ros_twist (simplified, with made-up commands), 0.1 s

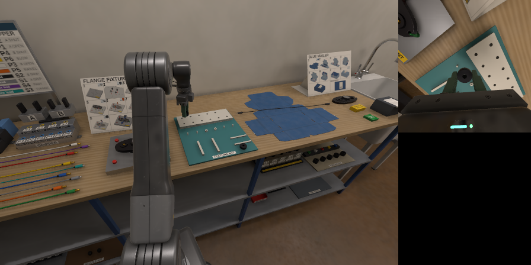R 625 -317 133, 0 0 -100, 78 -63 0, 34. Camera -91 -40 627, 69 -35 -63, -45 -89 0

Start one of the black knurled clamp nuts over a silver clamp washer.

twist: {linear: {x: 0.024, y: 0.179, z: 0.002}, angular: {x: 0.03, y: -0.02, z: 1.75}}
gripper: {position: 0.023}
